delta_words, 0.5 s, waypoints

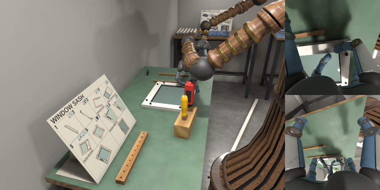R 401 574 1580, -19 94 -29, 21 -25 -95, 195, tips 0 -109 179, 110 0 179, 0 110 179, -110 0 179. L 262 622 1323, 0 100 0, 95 0 30, 18, tips 0 18 161, 146 0 158, 0 -19 162, -146 0 158. Base. Camera 653, -3 46 89, 100 6 0

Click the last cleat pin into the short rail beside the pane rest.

R right 0i500500500m500500500r500500500 L right 1 down 17 tipaway 0 open 3t500503504i500500500m500500500r500500500 B500500500
